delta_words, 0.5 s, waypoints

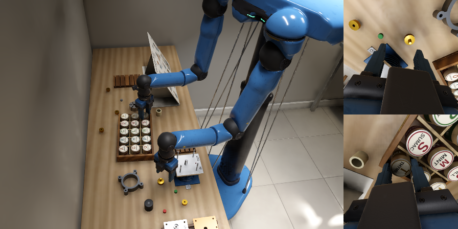R -94 1106 1099, 0 100 0, -63 0 -78, 42. L 24 1072 698, 0 100 0, -78 0 63, 59. Base. Camera 2017, 3 71 71, 100 -5 0

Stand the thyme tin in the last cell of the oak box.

R right 1 down 2 tipaway 0 open 17 L right 0 tipaway 0 B500500500
